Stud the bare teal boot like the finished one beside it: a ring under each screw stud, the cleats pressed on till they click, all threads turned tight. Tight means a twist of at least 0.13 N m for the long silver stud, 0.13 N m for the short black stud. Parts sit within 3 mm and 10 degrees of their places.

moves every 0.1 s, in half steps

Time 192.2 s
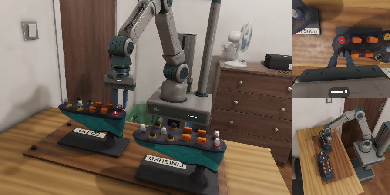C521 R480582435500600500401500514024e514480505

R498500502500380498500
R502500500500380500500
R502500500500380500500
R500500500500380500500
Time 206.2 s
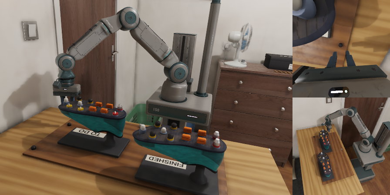C521 R415608472500600496400500500028e476503515

R502558486504436501500
R506546487504452501500
R505526493502472502500
hold
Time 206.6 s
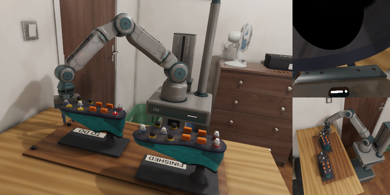C521 R415620469500600500410500457028e471509513

hold
R500498500
R500502498
R500514500
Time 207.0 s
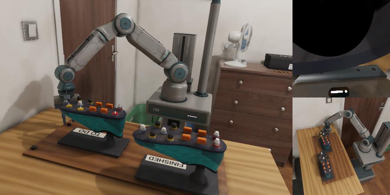C521 R415620469500600500410500456028e471509513

R500524500
R500520500
R500510500
hold
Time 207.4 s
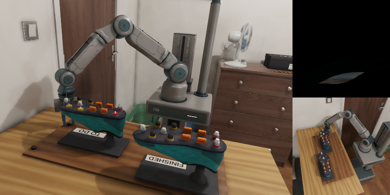C521 R415624469500600500410500456028e470511513

hold
R500500500500500500472
hold
hold
